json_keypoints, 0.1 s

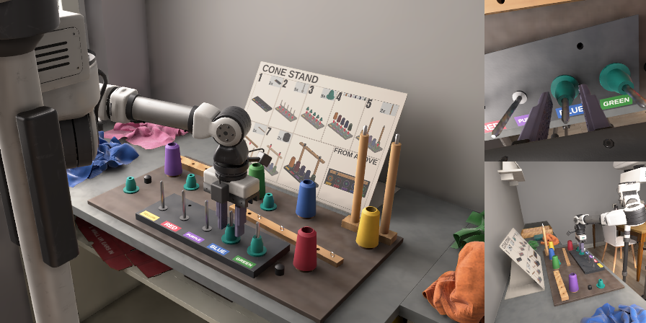R 603 -19 66, 0 0 -100, -1 -100 0, 35. Base. Camera -161 -653 687, 71 56 -43, 63 -78 1
{"arm": {"points": [603.3, -18.5, 185.9, 603.6, 8.9, 65.9, 602.8, -46.4, 66.0]}, "base": [0.0, 0.0, 0.000]}

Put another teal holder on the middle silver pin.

{"arm": {"points": [603.6, -18.5, 214.7, 604.0, 8.9, 94.6, 603.2, -46.5, 94.8]}}
